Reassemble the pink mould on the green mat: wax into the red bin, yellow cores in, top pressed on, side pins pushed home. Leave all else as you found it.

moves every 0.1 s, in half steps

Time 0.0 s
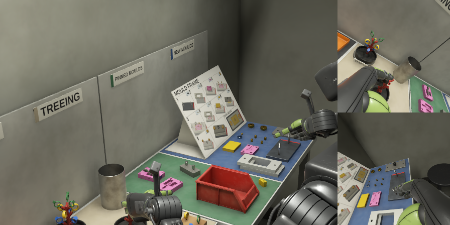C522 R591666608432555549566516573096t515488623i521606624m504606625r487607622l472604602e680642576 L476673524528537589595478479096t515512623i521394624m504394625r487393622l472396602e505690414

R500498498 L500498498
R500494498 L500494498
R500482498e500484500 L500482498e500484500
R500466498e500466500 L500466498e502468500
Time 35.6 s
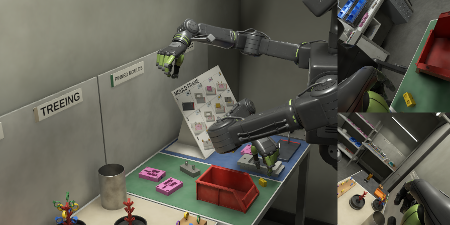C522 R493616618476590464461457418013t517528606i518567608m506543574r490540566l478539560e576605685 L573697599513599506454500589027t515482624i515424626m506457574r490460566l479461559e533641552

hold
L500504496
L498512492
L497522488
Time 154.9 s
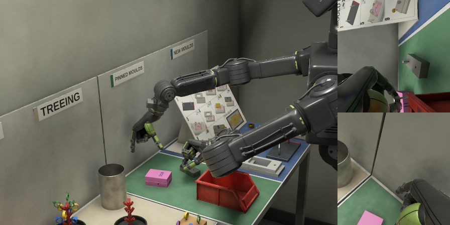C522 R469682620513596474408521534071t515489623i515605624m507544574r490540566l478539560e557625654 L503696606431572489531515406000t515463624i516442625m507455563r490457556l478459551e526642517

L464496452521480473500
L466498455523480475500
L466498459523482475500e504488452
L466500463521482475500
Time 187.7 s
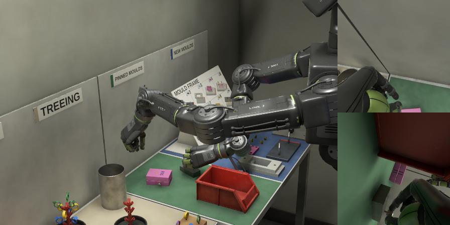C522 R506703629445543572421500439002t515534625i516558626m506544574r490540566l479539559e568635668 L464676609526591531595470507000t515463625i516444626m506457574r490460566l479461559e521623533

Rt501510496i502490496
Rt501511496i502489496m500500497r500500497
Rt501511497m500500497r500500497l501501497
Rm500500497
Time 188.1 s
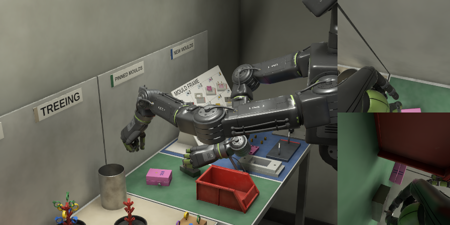C522 R506703629445543572421500439000t515535624i516557625m506544570r490540562l479539556e568635668 L464676609526591531595470507000t515463625i516444626m506457574r490460566l479461559e521623533

Rm500500497r500500497
Rm500500497r500501497l500500498
hold
Rm500500497r500501497l500500498
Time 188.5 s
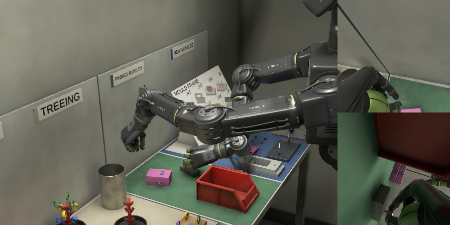C522 R506702629445543572421500439000t515536624i516557625m506544567r490541559l479540553e568635668 L464676609526591531595470507000t515463625i516444626m506457574r490460566l479461559e521623533

hold
Rm500500497r500501498l500501499
hold
hold
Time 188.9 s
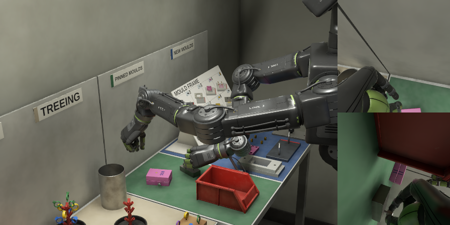C522 R506703629445543572421500439000t515536624i516557625m507544564r490542557l479541552e568635668 L464676609526591531595470507000t515463625i516444626m506457574r490460566l479461559e521623533

R502494500m500501499r499501499l500501499
R502486500
R500476500
R498472498494502500500
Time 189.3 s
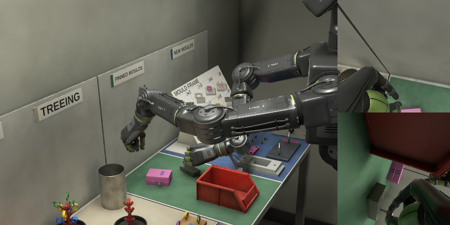C522 R506700629445543572420500439000t515536624i516557625m507545563r490542556l478542551e568634669 L464676610526591531595470507000t515463625i516444626m506457574r490460566l479461559e521623533

R496470498488506499500
R492472500480510497500
R488478501474512495500e503482512
R486484501468514495500
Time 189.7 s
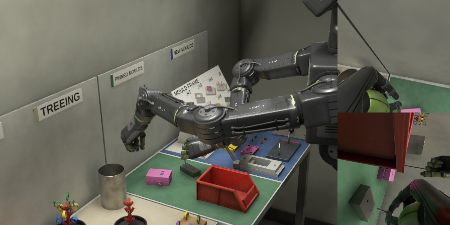C522 R504696629451554568417494445000t515536624i516557625m507545563r490542556l478542551e569630672 L464676609526591531595470507000t515463625i516444626m506457574r490460566l479461559e521623533

R484488499466516493500
R486494501468516493500
R486494501468514495500
R486496503466514495500
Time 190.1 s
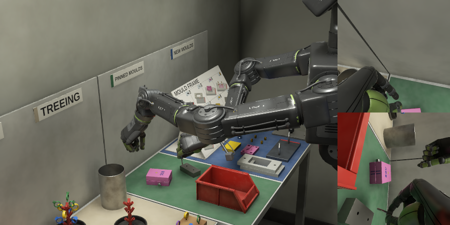C522 R501695629462574556410485459000t515536624i516557625m507545563r490542556l478542551e571630674 L464676610526591531595470507000t515463625i516444626m506457574r490460566l479461559e521623533

R484496503466516493500
R486498501466516493500e506500508
R486500503468516493500e506500508
R486500503468516495500e506500508 L502496498
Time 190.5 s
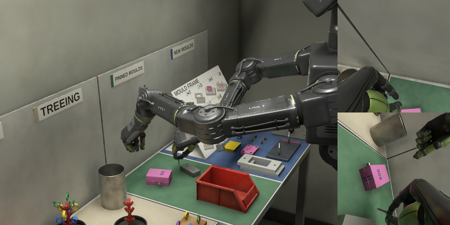C522 R497696629472587540405481474000t515536624i517557625m507545563r490542556l478542551e573630677 L464676610526591531595470507000t515463625i516444626m506457574r490460566l479461559e521623533

R486500501466514495500
R486502503466514493500
R486504503466516493500
R486504503468516495500
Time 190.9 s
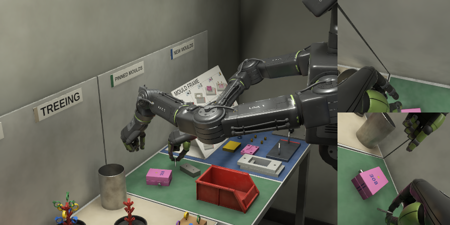C522 R494697628480596519402481490000t515536624i517557625m507545563r490542556l478542551e575631678 L464676610526591531595470507000t515463625i516444626m506457574r490460566l479461559e521623533

R486504503468516495500
R486504505466516493500
R486506505466516493500
R486508503468514495500
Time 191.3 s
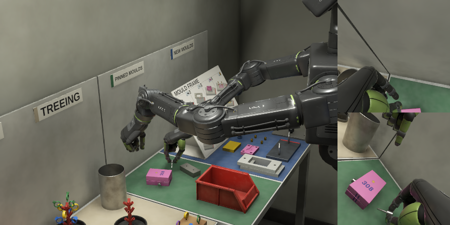C522 R491699628485599496401486506000t515536624i517557625m507545563r490542556l478542551e577633679 L464676610526591531595470507000t515463625i516444626m506457574r490460566l479461559e521623533

R488510503468514495500e502508498
R486510503466516495500t502511497r500501500
R486512503466516493500
R488516503468514493500
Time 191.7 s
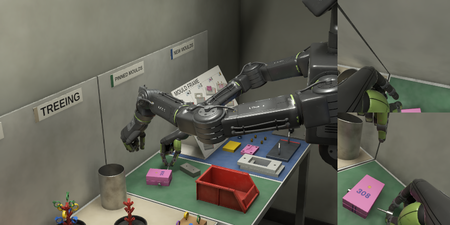C522 R488702628488596473402494520000t515536624i516557625m507545563r490543556l478542551e578636679 L464676610526591531595470507000t515463625i516444626m506457574r490460566l479461559e521623533

R490518502472514495500
R492518500478512497500
R496516498484508499500
R498510498490504498500
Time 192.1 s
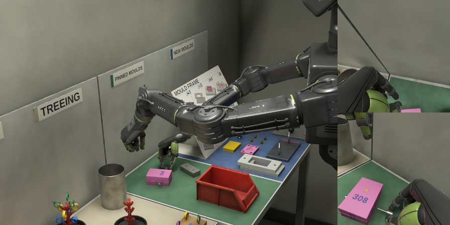C522 R486706628488591460404500528000t515536624i516557625m507545563r490543556l478542551e579639678 L464676610526591531595470507000t515463625i516444626m506457574r490460566l479461559e521623533

R502504500
hold
hold
hold
R498496496506498494500
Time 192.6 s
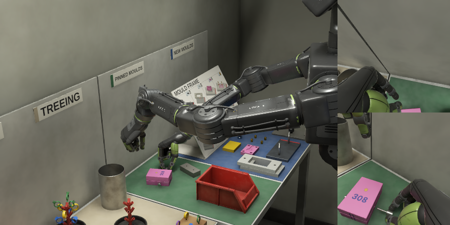C522 R486706628488590459404500528000t515536624i516557625m507545563r490543556l478542551e579639678 L464676610526591531595470507000t515463625i516444626m506457574r490460566l479461559e521623533

R494496492511496487500
R491496488511494487500
R491498486510496490500 L502498498
R495498486506498494500
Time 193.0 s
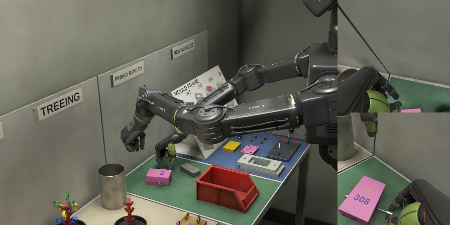C522 R485706627496593465403506525000t515536624i516557625m507545563r490543556l478542551e573636674 L464676610526591531595470507000t515463625i516444626m506457574r490460566l479461559e521623533

R499496488
R501498488
R500498490
hold
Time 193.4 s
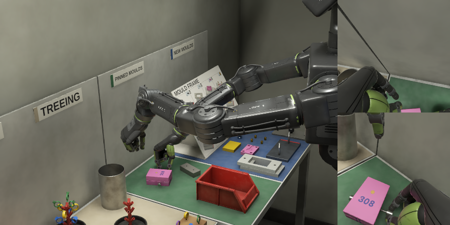C522 R484706625498594466403507525000t515536624i516557625m507545563r490543556l478542551e572636672 L464676610526591531595470507000t515463625i516444626m506457574r490460566l479461559e521623533

hold
hold
hold
R502498494498500500500t503511496i501490497
R502498490496500500500e494496494
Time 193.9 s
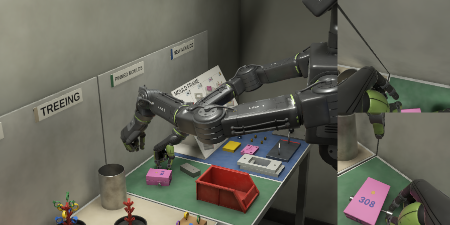C522 R484706624498594466403507525000t515536624i516557625m507545563r490543556l478542551e572636672 L464676610526591531595470507000t515463625i516444626m506457574r490460566l479461559e521623533

R499498486494500502500
R499498486494500502500
R499500484494500502500
R499498488
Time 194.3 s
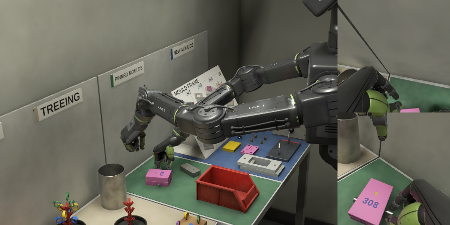C522 R483707622497592462403507524000t516537624i516558626m507545563r490543556l478542551e571637671 L464676610526591531595470507000t515463625i516444626m506457574r490460566l479461559e521623533

R502498492498500500500t501509497i502488496
hold
hold
hold
Rt500505498i501494498
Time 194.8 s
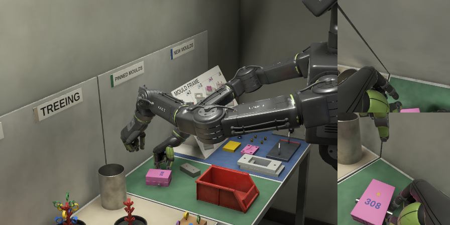C522 R483707621497592461403508524000t516536624i516558626m507545563r490543556l478542551e571637671 L464676610526591531595470507000t515463625i516444626m506457574r490460566l479461559e521623533

Rt500501500i500501500
Rt500498500i500502500
Rt500496500i499504500
Rt500489500i499510499m500500502r500499502l500499501
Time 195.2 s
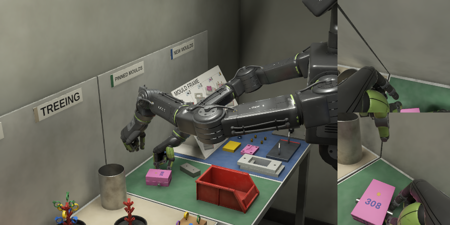C522 R483707621497592461403508524005t516534624i515561626m507545563r490543556l478542551e571637671 L464676610526591531595470507000t515463625i516444626m506457574r490460566l479461559e521623533

Rm500500504r500500504l501497503
Rt499494500m500499504r500499504l501498505
Rt499498500i500502500m500499507r500498506
R502498500m500500504r500498505
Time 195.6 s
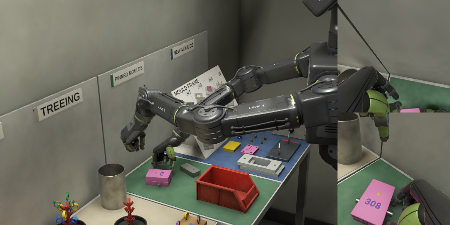C522 R483707621497592461403508524016t515525624i515569625m507544569r490541562l479539556e571637671 L464676610526591531595470507000t515463625i516444626m506457574r490460566l479461559e521623533

R502498508i500499500m500501504r500500503l500501503
R505500514m500500502r500500502
R507500518m500500502r500500502l500500502
R507500516m499500502
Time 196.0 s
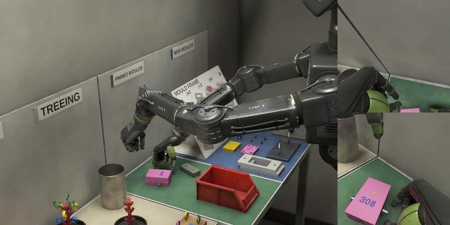C522 R483707623497592461403508524016t515525624i515569625m507544572r490541565l478540558e572637672 L464676610526591531595470507000t515463625i516444626m506457574r490460566l479461559e521623533

R504498510l500500501
Rm500500502l501500501
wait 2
Rt500504500i500496500
hold
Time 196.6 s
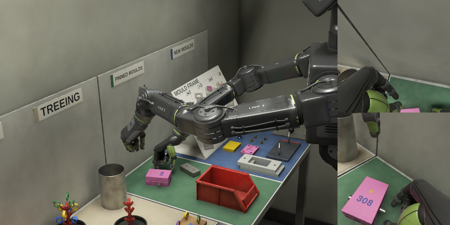C522 R484707625497592461403508524015t515526624i515568625m507544574r490541566l479540559e573637673 L464676610526591531595470507000t515463625i516444626m506457574r490460566l479461559e521623533

R502498498498500502500t500504500i500496500
Rt500504500i500496500
R502498500498500500500i501496500
Rt500503500i501495500
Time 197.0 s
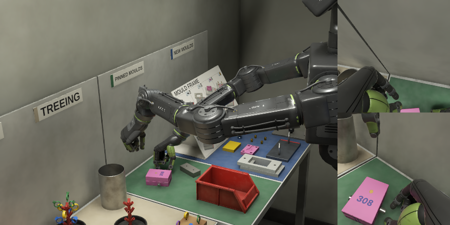C522 R484707625497591460403508524008t515531624i515563625m507544574r490541566l479540559e573637673 L464676610526591531595470507000t515463625i516444626m506457574r490460566l479461559e521623533

Rt500503500i501495500
Rt500503500i500496500
R502496496502500500500t500504500i500496500
R502496492t500504500
